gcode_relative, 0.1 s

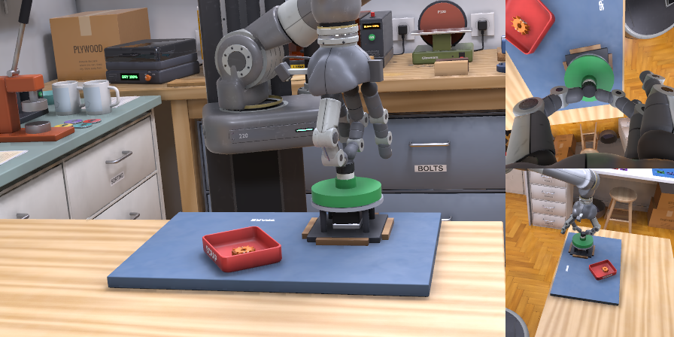R 612 95 130, 1 0 -100, -84 54 0, 18, tips 0 -23 159, 30 94 177, 0 19 161, -30 95 177. Camera 1838 -117 445, -97 6 -25, 8 99 -8

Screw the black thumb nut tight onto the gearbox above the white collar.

G91 G1 X0.1 Y0.4 Z-0.1 A0.3 B0.2 C-4.1 S3.4
